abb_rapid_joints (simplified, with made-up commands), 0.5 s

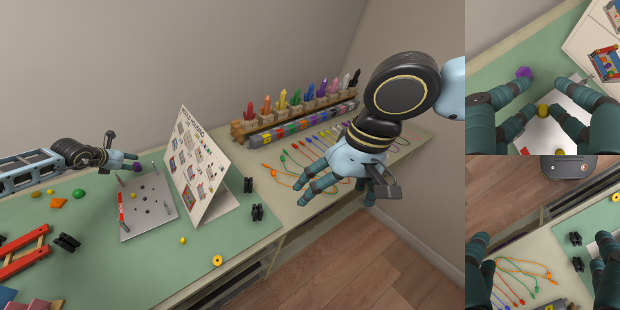R joints -23 130 43 126 127 -79 -35, 358 -201 301, 0 0 -100, 0 100 0, 112, tips 19 -66 131, 19 66 131, -19 66 131, -19 -66 131. L joints 94 68 -112 88 -101 33 -71, 619 393 124, 63 -9 -77, -16 -99 -1, 24, tips 19 20 131, 19 -20 131, -19 -14 132, -19 15 133. Torso joints 706. Base. Head 0 43. Camera 136 1 612, 73 0 -68, 1 -100 0
T_ROB_R: MoveAbsJ [-22.7,129.6,42.7,125.8,127.2,-79.5,-35.5], v10, fine, tool0;
T_ROB_R: g_MoveTo 111.7;
T_ROB_R: Set_thumb [18.6,-65.9,131.2];
T_ROB_R: Set_index [18.6,65.7,131.2];
T_ROB_R: Set_middle [-18.6,65.7,131.2];
T_ROB_R: Set_ring [-18.6,-65.7,131.2];
T_ROB_L: MoveAbsJ [93.8,68.3,-112.4,88.2,-101.0,32.5,-71.3], v10, fine, tool0;
T_ROB_L: g_MoveTo 24.2;
T_ROB_L: Set_thumb [18.6,20.2,130.8];
T_ROB_L: Set_index [18.6,-20.2,130.9];
T_ROB_L: Set_middle [-18.6,-14.3,132.1];
T_ROB_L: Set_ring [-18.6,15.5,132.6];
Set_torso [705.8];
Set_base [0.0,0.0,0.0];
Set_head [0.4,42.7];

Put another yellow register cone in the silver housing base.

T_ROB_R: MoveAbsJ [-22.7,129.7,42.7,125.8,127.2,-79.4,-35.4], v10, fine, tool0;
T_ROB_L: MoveAbsJ [86.9,66.8,-112.6,102.3,-130.2,33.8,-39.4], v200, fine, tool0;
T_ROB_L: g_MoveTo 24.9;
T_ROB_L: Set_thumb [18.6,20.4,130.8];
T_ROB_L: Set_index [18.6,-20.8,130.7];
T_ROB_L: Set_middle [-18.6,-5.8,129.2];
T_ROB_L: Set_ring [-18.6,7.1,129.9];
